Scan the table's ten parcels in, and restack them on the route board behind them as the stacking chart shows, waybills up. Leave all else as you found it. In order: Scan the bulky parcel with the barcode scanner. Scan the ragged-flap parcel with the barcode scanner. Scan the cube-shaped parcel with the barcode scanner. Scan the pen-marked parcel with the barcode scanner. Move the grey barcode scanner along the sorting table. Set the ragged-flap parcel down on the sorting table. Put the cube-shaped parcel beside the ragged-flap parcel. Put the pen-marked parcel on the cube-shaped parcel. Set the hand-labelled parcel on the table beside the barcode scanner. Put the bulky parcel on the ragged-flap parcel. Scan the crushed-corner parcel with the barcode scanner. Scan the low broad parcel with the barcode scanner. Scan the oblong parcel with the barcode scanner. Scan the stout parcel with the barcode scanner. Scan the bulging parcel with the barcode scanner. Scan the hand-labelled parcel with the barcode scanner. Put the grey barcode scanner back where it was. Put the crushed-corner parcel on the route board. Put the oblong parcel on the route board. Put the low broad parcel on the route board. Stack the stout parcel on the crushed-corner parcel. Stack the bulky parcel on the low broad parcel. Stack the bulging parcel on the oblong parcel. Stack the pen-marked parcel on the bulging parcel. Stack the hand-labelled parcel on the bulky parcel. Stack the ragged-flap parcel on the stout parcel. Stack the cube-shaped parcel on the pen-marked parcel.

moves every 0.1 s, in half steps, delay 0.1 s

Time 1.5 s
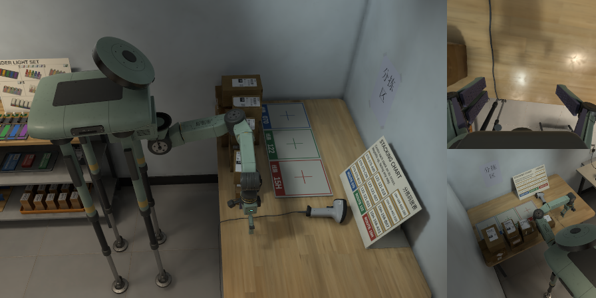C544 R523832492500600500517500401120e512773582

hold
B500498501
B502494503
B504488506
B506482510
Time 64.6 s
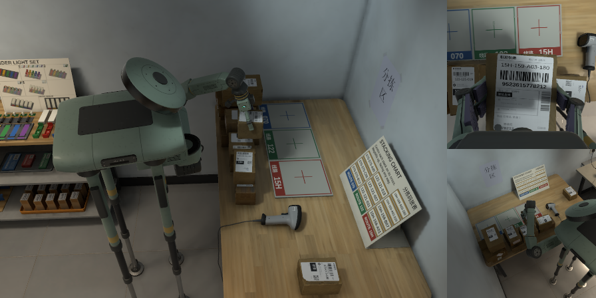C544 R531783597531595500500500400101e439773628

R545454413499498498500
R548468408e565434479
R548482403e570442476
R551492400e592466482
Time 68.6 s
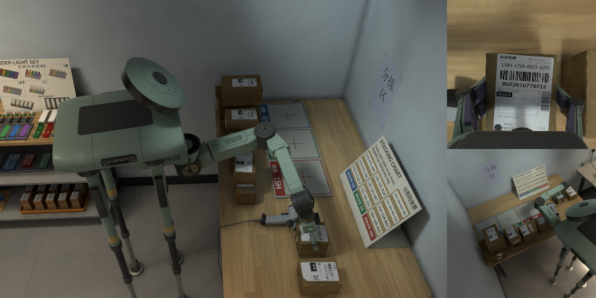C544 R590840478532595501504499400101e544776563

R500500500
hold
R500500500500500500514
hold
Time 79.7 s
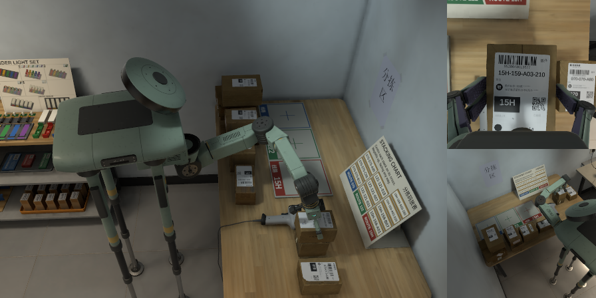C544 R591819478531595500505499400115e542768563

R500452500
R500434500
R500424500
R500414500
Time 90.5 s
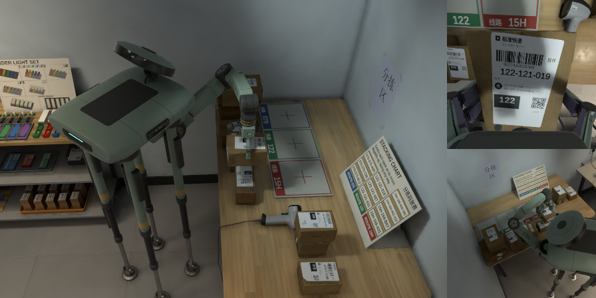C544 R523789554499600501508501400119e503751641

R504500392
R503500390
R502500393497502499500
R503504394
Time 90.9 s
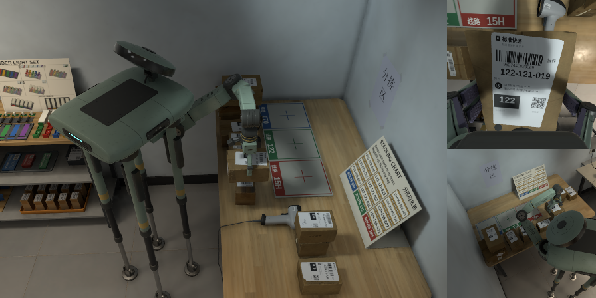C544 R523789531499600501507501400119e512751619

R504520398
R504536403
R505556415
R505574426
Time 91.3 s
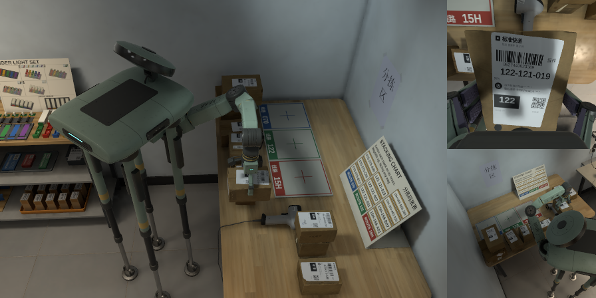C544 R523796507499600501506501400119e516754594

R504586433499502498500
R504588438
R504588438
R503586440
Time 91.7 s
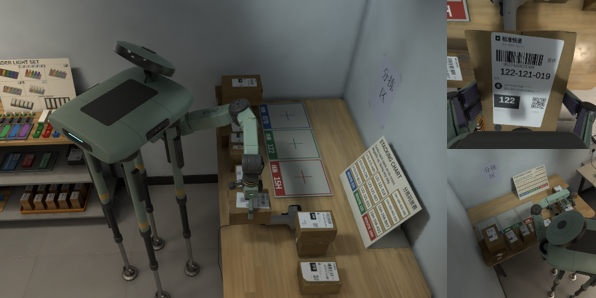C544 R524813494500600501506501400119e517761585

R503586442
R504582444497502499500
R504568455
R504548468
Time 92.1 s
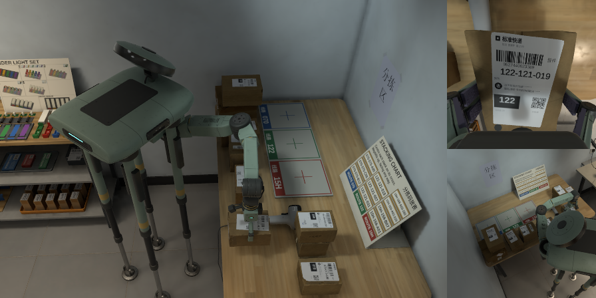C544 R524831481500600501505501400119e518771572

R504524483
hold
hold
hold
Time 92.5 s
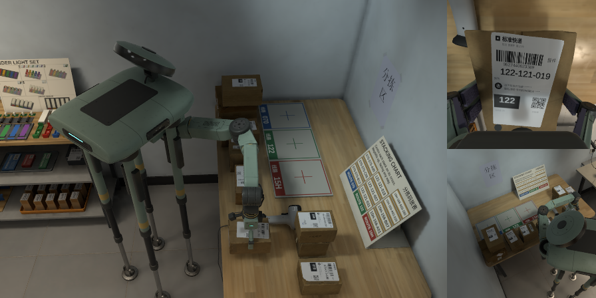C544 R524836478500600500505500400119e517775568

hold
hold
R499514503
R499532503501500502500
R499534503
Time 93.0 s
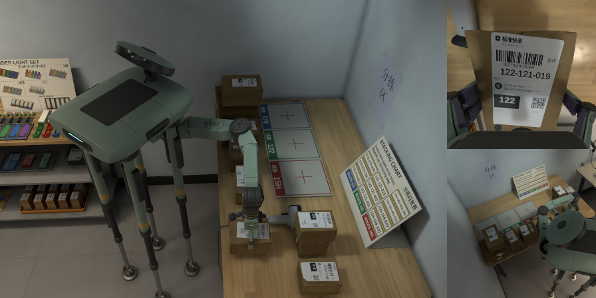C544 R524839478500600500505500400119e518775569

R498522501
R498516501
R498512501
R501506502
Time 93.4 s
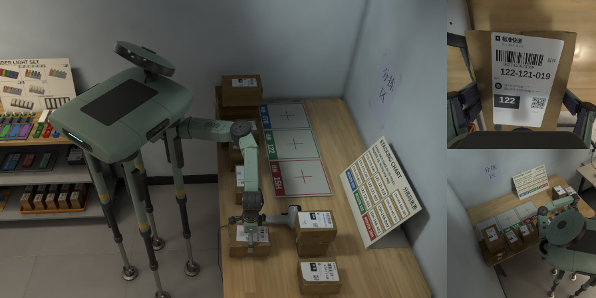C544 R524844479499600500505500400119e518779569

hold
R500500500
hold
R500502500500500500510
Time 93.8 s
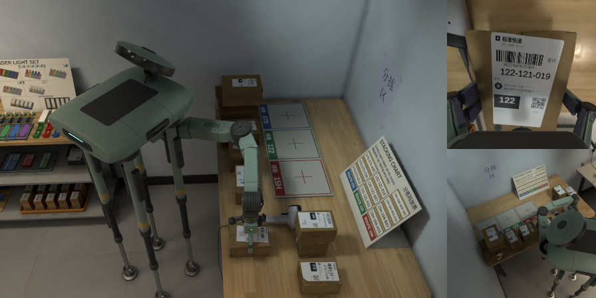C544 R524845479500600500505500400119e519779569

hold
hold
hold
hold
hold
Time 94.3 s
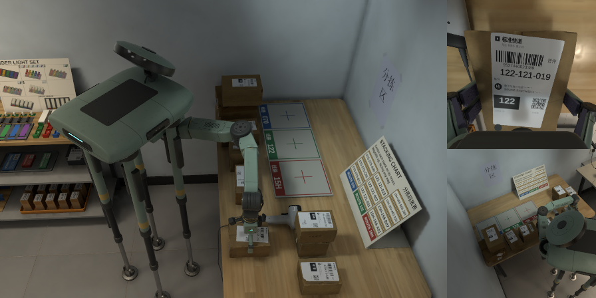C544 R524845479500600500505500400120e519779569

hold
R500488500
R500476500
R500472500
R500474500
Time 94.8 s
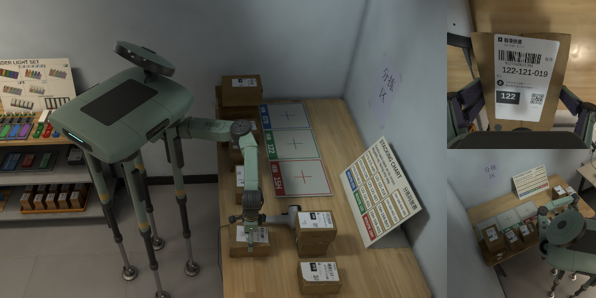C544 R524841479500600500505500400120e518777569

R500474500
R498470501
R499458509500498500500
R506446524500496500460
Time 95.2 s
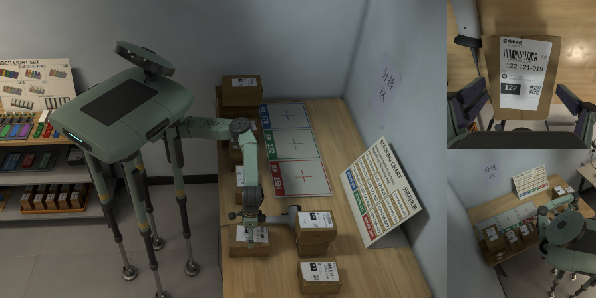C544 R524835479500600500505500400120e518775569

R512452558500488500460
R516464589501480502460
R518474603501478502460
R520476607501478502460
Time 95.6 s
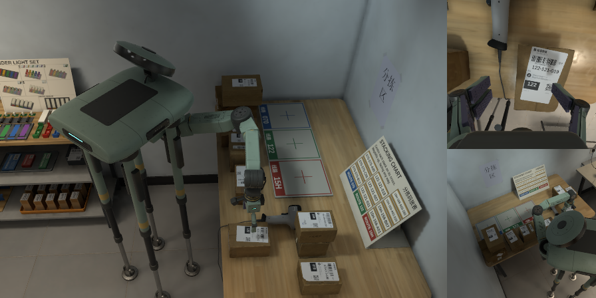C544 R526826493500600500515500401104e520769581

R520478607501478502460e498472603
R520480607501478502460
R519480605503478501462e493496596
R520478607503478501500e493514596
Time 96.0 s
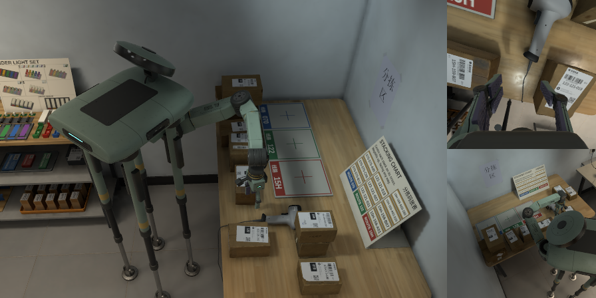C544 R531821516500600499531499405068e520763604

R520478609503478501500e485510598
R519478610501476502500
R518478608500476500500
R519478605502478499500
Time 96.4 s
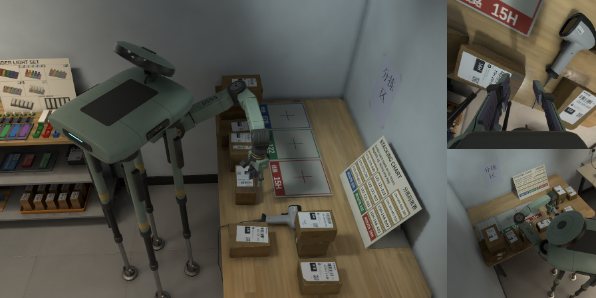C544 R535815542500600499549499413044e514764630

R521478604503478501500
R520478607501478502500
R520478607501478502500
R520478607503478501500
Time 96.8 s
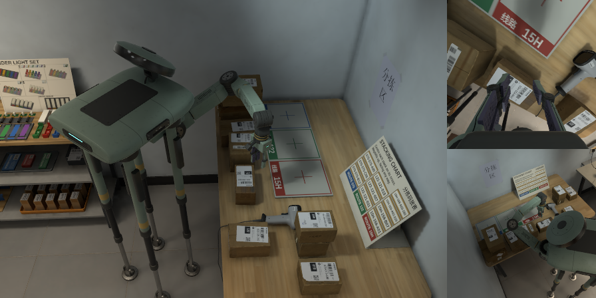C544 R539811562500600499561499421044e507763644

R520478607503478501500
R517478606502478499500
R518478603500478500500
R518478603501478502500
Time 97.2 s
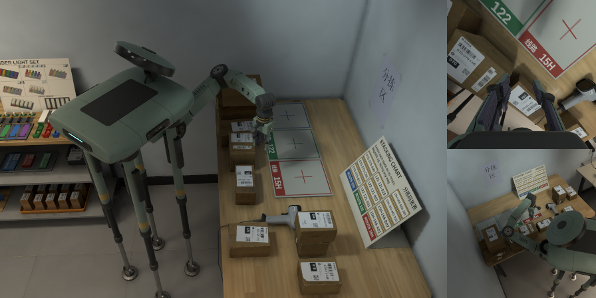C544 R543806586500600499573499432044e496763659

R520478607503478501500
R519478605502478499500e445482534
R520478607502476499500e445480530
R518478603502478499500
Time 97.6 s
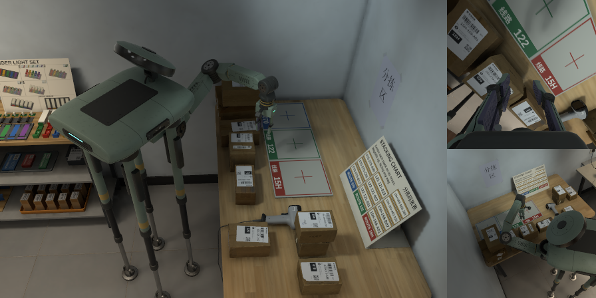C544 R548801611500600499585500447044e482761669

R520478607502478499500
R519478605500478500500
R520478607500478500500
R519478605502478499500
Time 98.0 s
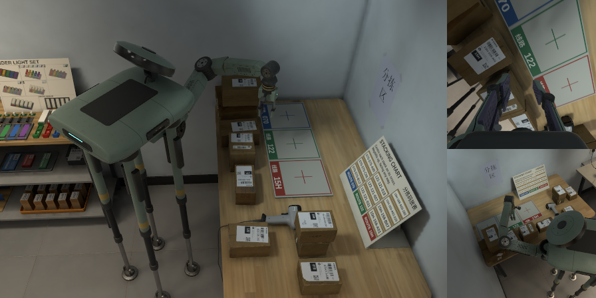C544 R552796632500600499592500460044e476761673

R518478603503478501500
R519478605503478501500
R520478607502478499500
R519478605502478499500
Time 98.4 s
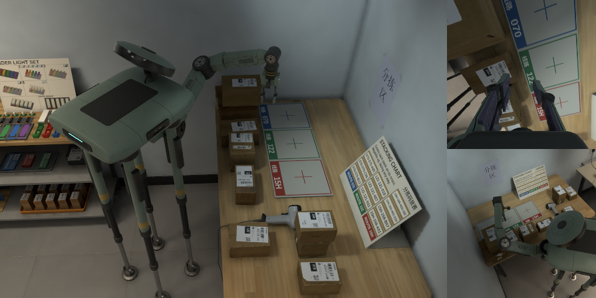C544 R556791658500600499598500478044e473760674

R518478603502478499500
R521478604502478499500
R521478604502478499500
R520480598504480498500
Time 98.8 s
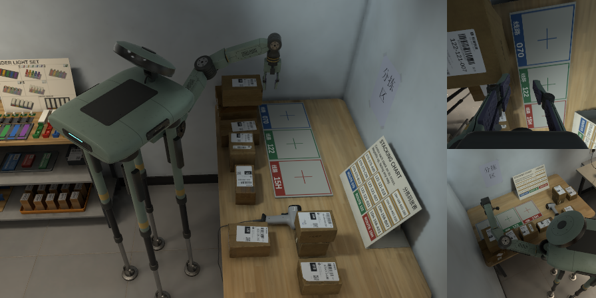C544 R560786678499600499600500493044e476759672

R517484580504484498500
R514488557502488499500
R509492531502492499500
hold
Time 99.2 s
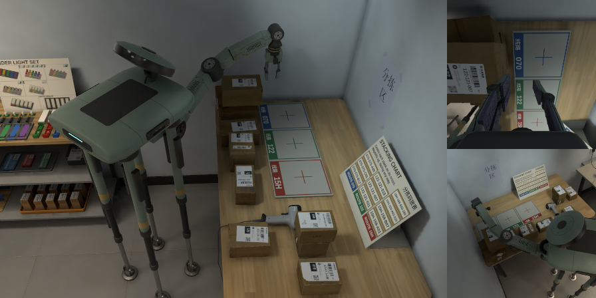C544 R563783694500600499600500504044e484758666

hold
hold
hold
hold
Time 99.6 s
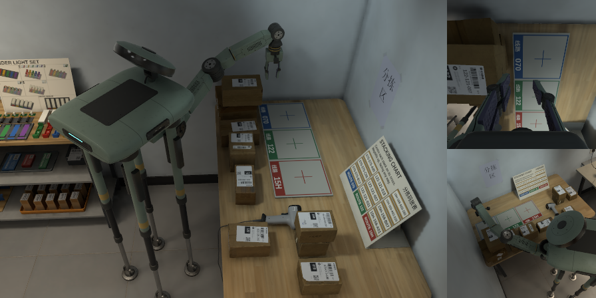C544 R563783694500600500600500505044e485758665

R502500499
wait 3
R499524498
R497550499
R492564501
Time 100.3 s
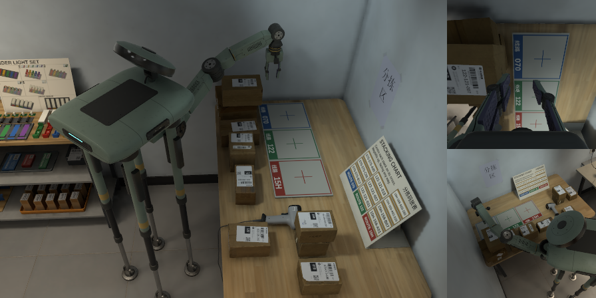C544 R563786694500600500600500505044e483760669

R486556502500500500500
R476534499
R467512499
R462504497
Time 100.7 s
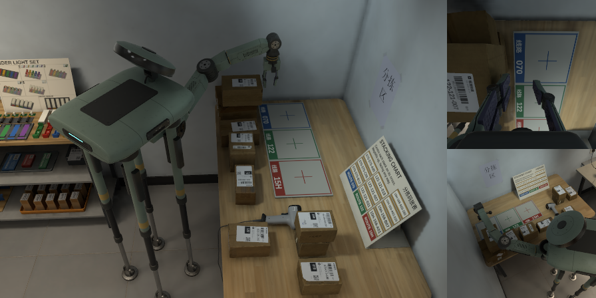C544 R560796694500600500600500505044e477764674

R460502498
R461502499
R461502499
R458504498
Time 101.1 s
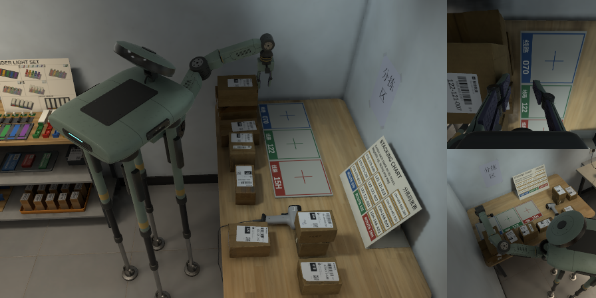C544 R551796693500600501600500505044e465763679

R460504498
R461504499
R465502500
R478502501
